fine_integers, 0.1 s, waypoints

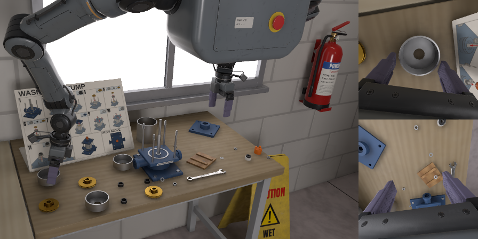R 362 -272 986, 0 -1 -100, -100 0 0, 94. L 398 381 813, 7 20 -98, 94 -34 0, 85. Base. Camera -747 577 1570, 78 -47 -42, -48 -87 9
36202,-27246,98600,22204,-22143,61,9400,39828,38135,81326,-24613,-17274,-2566,8536,0,0,0

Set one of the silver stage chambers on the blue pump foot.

36239,-27259,98618,22267,-22200,55,9400,39828,38076,81360,-24607,-17278,-2578,7196,-33,34,-4
